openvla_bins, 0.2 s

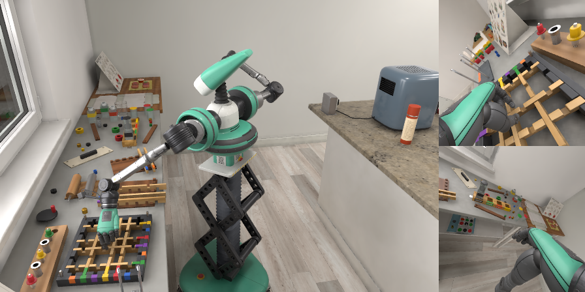R -34 -371 2166, 0 90 44, -93 -17 34, 96, tips 15 -12 123, 21 106 124, 4 106 125, -13 107 122, -28 104 102. L -422 370 1310, 1 89 45, -8 -45 89, 6, tips 15 -33 124, 15 -62 125, 7 -45 63, -10 -42 56, -22 -42 51. Base. Camera 962, -1 -90 -44

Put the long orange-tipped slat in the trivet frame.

128 128 128 128 128 128 255 128 128 128 128 128 128 128 128 128 128 128 128 128 128 128 125 102 121 128 142 136 21 128 129 128 128 128 128 128 129 131 128 129 132 128 129 130 128 128 128
